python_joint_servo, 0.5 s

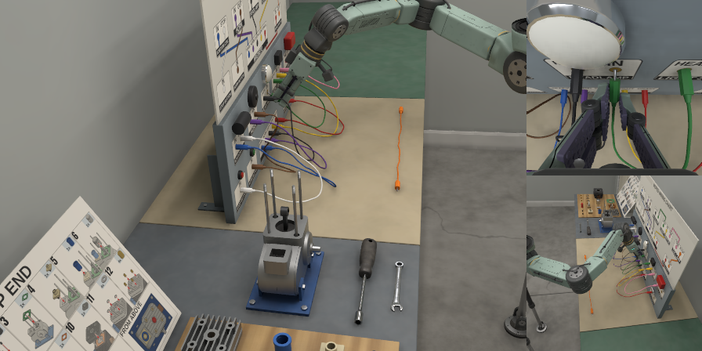R joints 46 102 -81 100 75 -78 58, 861 46 157, 56 0 -83, 0 -100 0, 12. Torso joints 611. Base. Camera 513 1501 812, 24 -82 -52, -97 -23 -8
arm.servo_j([0.806, 1.782, -1.411, 1.750, 1.309, -1.353, 1.005])
arm.gripper.move(0.012)
torso.move(0.611)
base.move(0.000, 0.000, 0.000)

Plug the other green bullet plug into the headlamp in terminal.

arm.servo_j([0.870, 1.793, -1.406, 1.862, 1.208, -1.284, 1.074])
arm.gripper.move(0.000)
